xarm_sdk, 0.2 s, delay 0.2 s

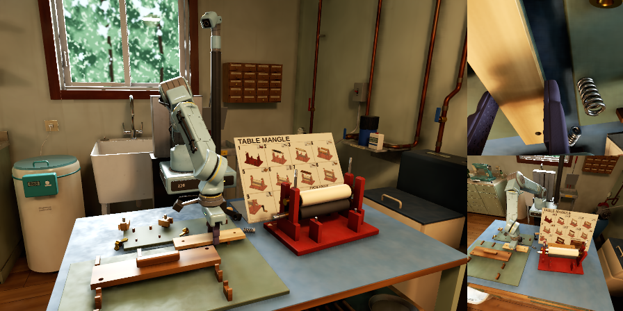R 669 -49 35, -1 1 -100, -100 1 1, 47. Base. Camera 1431 -261 454, -91 33 -23, 34 94 1
arm.set_servo_cartesian([668.6, -48.5, 35.4, 179.6, 0.4, -90.5])
arm.set_gripper_position(552)
base.move(0.0, 0.0, 0.0)

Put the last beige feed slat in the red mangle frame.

arm.set_servo_cartesian([668.7, -48.4, 60.2, 179.5, 0.4, -90.5])
arm.set_gripper_position(438)
base.move(0.0, -0.1, 0.0)
